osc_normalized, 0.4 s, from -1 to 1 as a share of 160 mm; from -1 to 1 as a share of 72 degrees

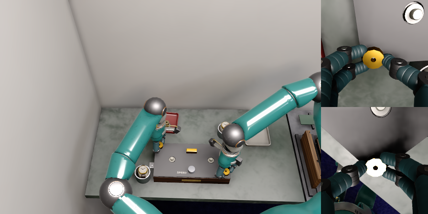R 375 -16 871, -1 0 -100, 36 -93 0, 16, tips 0 -18 144, 12 15 146, -12 17 146. L 586 147 870, 0 -1 -100, -81 59 0, 16, tips 0 17 144, 12 -18 146, -12 -14 145. Base. Camera -27 391 1963, 56 -24 -79, -45 -89 -4

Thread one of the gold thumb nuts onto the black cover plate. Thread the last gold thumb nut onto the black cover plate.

[-0.003, 0.001, 0.004, -0.001, 0.002, 0.107, 0.61, 0.000, -0.149, 0.062, 0.000, 0.115, 0.038, 0.000, 0.126, 0.042, -0.008, -0.002, 0.015, -0.003, 0.007, 0.108, 0.62, 0.000, 0.149, 0.062, 0.000, -0.135, 0.046, 0.000, -0.110, 0.035, 0.000, 0.000, 0.000]
